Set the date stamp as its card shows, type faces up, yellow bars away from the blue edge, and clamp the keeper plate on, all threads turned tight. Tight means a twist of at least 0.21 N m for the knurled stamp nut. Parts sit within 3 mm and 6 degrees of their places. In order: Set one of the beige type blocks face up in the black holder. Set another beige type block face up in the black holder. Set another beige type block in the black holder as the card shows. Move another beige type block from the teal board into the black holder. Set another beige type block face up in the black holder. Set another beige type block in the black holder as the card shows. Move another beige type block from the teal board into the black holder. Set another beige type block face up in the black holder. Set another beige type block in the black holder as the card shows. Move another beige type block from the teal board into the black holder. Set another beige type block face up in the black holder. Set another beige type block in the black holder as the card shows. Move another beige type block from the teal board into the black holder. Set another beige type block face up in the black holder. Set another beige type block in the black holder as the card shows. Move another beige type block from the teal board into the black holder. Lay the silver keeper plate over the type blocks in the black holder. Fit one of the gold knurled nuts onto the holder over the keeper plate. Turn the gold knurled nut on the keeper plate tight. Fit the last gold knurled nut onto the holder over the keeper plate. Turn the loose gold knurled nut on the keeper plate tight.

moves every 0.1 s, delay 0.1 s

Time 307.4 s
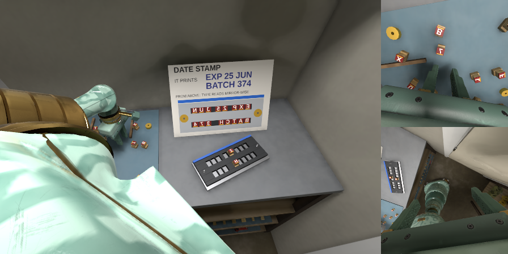C551 R613536256501600502570500428110e605490184 L434651356501600500473500404027e397582293 E546551

L433502504500513501500
L440502504500512501500
L452504502500510500500
L465506501500507500500
L479507500500504501500
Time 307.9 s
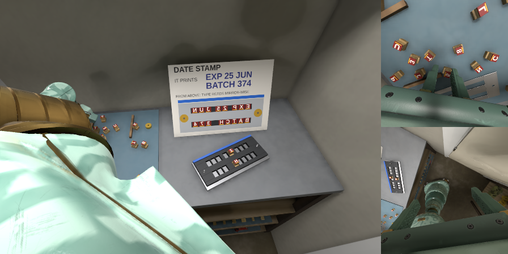C551 R613536256501600502570500428110e605490184 L397651359501600500450501414027e393579288 E546551

L492504500
hold
hold
hold
L501510500499500500500
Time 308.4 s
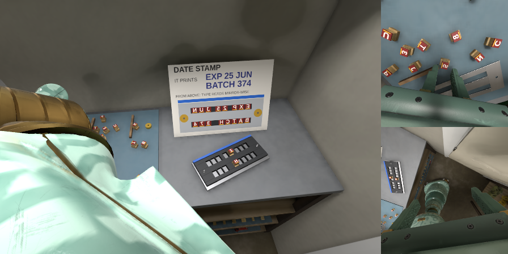C551 R613536256501600502570500428110e605490184 L392653359500600500446500416027e393579289 E546551

L501519500499501500500
L501521500
L501517500
L500511499
L500505500501500500473
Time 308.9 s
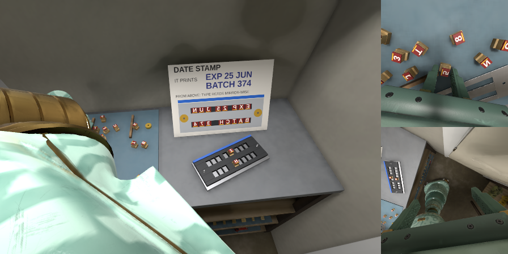C551 R613536256501600502570500428110e605490184 L392661359500600499446499416027e396582291 E546551

hold
hold
L499500503
L500499503
L500500502501500500500
